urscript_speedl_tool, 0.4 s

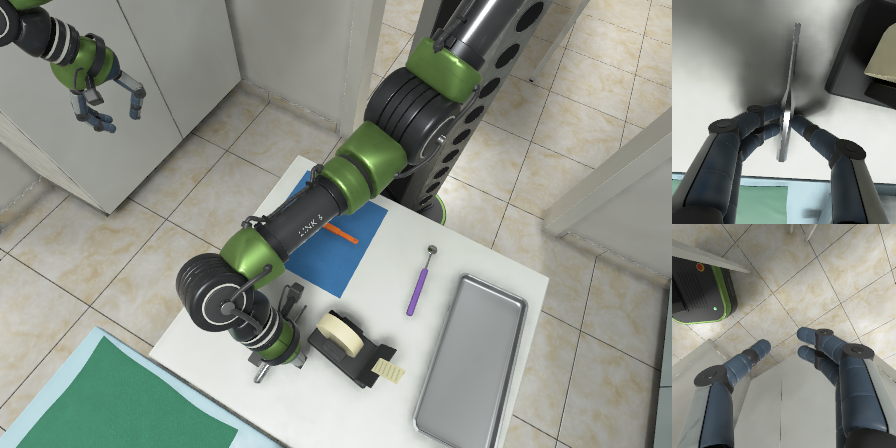R -360 528 471, 0 100 0, -87 0 -50, 29, tips 0 -23 145, 12 22 146, -12 22 146. L -59 650 87, -2 100 2, 86 2 -51, 10, tips 0 16 145, 12 -11 146, -12 -11 146. Base. Camera 669, 6 89 45, 100 -7 0

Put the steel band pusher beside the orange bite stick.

speedl(in_tool([0.000, 0.001, 0.000, 0.00, 0.00, 0.00]), a=5) # right
rq_move(197) # right
set_thumb([0.000, 0.000, 0.000]) # right
set_index([0.000, 0.000, 0.000]) # right
set_middle([0.000, 0.000, 0.000]) # right
speedl(in_tool([0.074, -0.022, -0.117, -0.12, -0.01, 0.42]), a=5) # left
rq_move(255) # left
set_thumb([0.000, 0.000, 0.000]) # left
set_index([0.000, 0.000, 0.000]) # left
set_middle([0.000, 0.000, 0.000]) # left
set_base([0.000, 0.000, 0.000])
